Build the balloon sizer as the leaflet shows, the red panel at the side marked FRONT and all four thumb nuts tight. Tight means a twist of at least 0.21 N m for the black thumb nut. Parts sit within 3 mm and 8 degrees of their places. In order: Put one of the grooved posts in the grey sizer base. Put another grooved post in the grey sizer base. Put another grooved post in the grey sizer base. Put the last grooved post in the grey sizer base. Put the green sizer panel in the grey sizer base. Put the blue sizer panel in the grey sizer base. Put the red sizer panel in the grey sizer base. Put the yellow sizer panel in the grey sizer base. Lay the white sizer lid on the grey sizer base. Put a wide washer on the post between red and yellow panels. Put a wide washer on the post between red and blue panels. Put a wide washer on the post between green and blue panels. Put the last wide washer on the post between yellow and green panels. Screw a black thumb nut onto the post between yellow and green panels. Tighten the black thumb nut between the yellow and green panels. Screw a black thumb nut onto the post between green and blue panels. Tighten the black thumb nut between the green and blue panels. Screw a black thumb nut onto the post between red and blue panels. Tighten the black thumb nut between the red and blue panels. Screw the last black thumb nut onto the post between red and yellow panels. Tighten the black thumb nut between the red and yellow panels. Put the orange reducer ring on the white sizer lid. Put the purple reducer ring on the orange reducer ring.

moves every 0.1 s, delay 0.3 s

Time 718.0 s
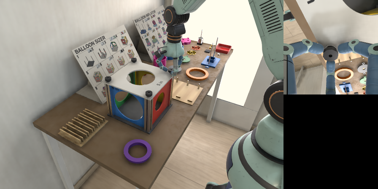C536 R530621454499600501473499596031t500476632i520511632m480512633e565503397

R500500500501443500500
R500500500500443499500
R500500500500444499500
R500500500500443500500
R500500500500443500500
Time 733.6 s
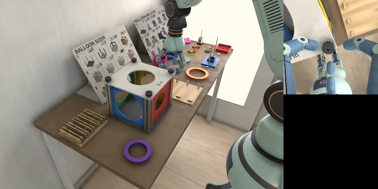C536 R532615456499600501599501511057t500465638i533519641m467519641e567501395

R530505540t500481499i513507499
R530508540
R530510539t500495499i501501500
R530512540t500499500
R530512540
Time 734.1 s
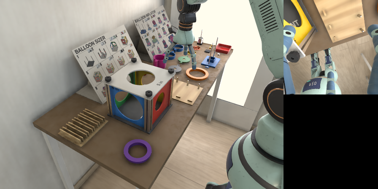C536 R547616477499600500599501511142t500419647i571541646m429541647e571507408

R529513540
R529514539
R528517538
R527521536
R523529532
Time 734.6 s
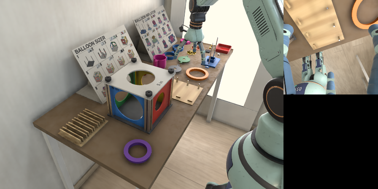C536 R562622497499600500599501511142t500418647i571541647m429541647e576517421

R520535528
R517539525
R516541524
R515540523
R514536521
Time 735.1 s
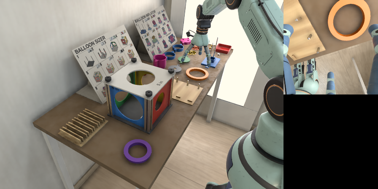C536 R576637515499600500599501511142t500418647i571541647m429541647e582535436

R510527516
R506517510
R503508504
hold
hold
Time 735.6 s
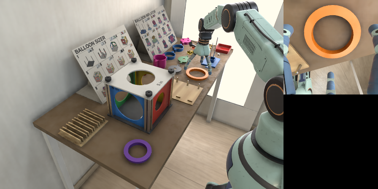C536 R583656526499600500599501511142t500418647i571541647m429541647e587558445

hold
hold
R499502501
R499505501
R499510501
R498513502500500499500
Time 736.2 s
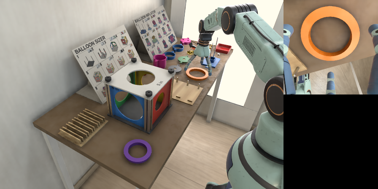C536 R584657527499600501599501511142t500418647i571541647m429541647e588561446

R497515502
R497514501
R499510501
R499506501
R500503501
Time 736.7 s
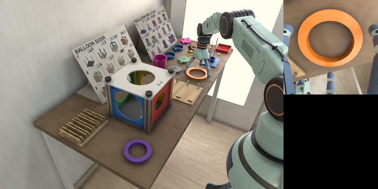C536 R583662527500600501599500511142t500418647i571541647m429541647e587566447

R500501500500499500500
hold
hold
Rt500505500i495497500m505497500
Rt500512500i489494500m510494500
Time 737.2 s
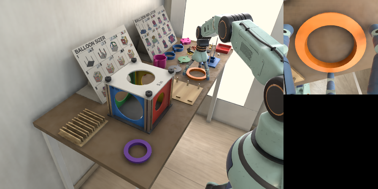C536 R582665528500600501599500511142t500418647i571541647m429541647e587569447

Ri490494500m510494500
Rt500503500i499499500m501500500
Rt500501501i495497502m505497502
Rt500506503i488493504m511493504
Rt500509502i485492503m515491503
Ri487493503m513493503
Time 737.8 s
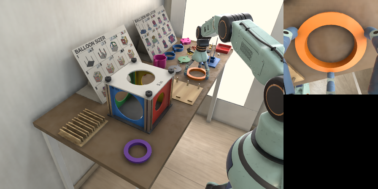C536 R582665528500600501599500512130t500427647i563536647m437537647e587569447

R500501500
hold
Rt500509502
R500500500
R499495500
R498487499
R495474496
R491462493
R486455490
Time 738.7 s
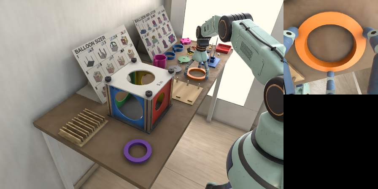C536 R582664528500600501599500512127t500428648i562535648m438535648e587568447

R482453488
R479452486
R477454483
R474460479
R471467475
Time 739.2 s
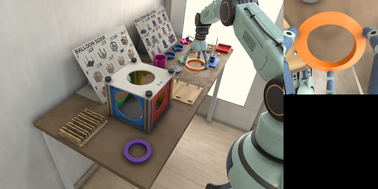C536 R576644523500600501599500512127t500428648i562535648m438535648e584550442

R467476471
R464482467
R463484465
R462484465
R463484466
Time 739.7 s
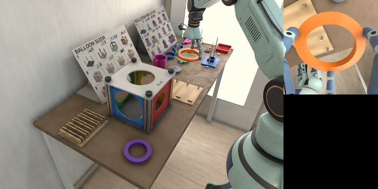C536 R559624509500600501599500512127t500428648i562535648m438535648e574527428

R463483466
R462483466i488492502m513494502
R462484466499500501500
R462486465
R463488464
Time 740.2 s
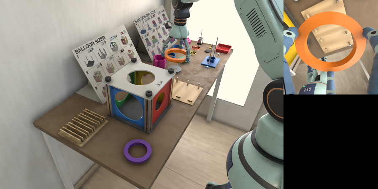C536 R538615490500600501599500511127t500428648i562535648m438535648e566515414

R463491463
R463495462
R464499461
R465502461
R467503462
